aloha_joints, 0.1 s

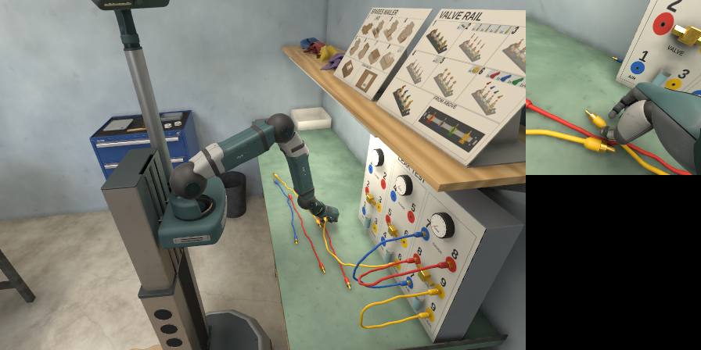R joints -21 66 101 -29 31, 588 235 21, 2 34 -94, 100 -6 0, 10, tips 15 29 124, 15 64 126, 6 43 75. Torso joints 780. Base. Camera 264 -769 909, 3 86 -52, 100 -7 -6
[-0.366, 1.154, 1.770, -0.504, 0.547, 0.11, 0.015, 0.029, 0.124, 0.015, 0.064, 0.126, 0.006, 0.043, 0.075, 0.780, 0.000, 0.000, 0.000]

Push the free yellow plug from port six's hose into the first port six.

[-0.356, 1.169, 1.766, -0.514, 0.547, 0.11, 0.015, 0.029, 0.125, 0.015, 0.065, 0.126, 0.006, 0.043, 0.075, 0.780, 0.000, 0.000, 0.000]
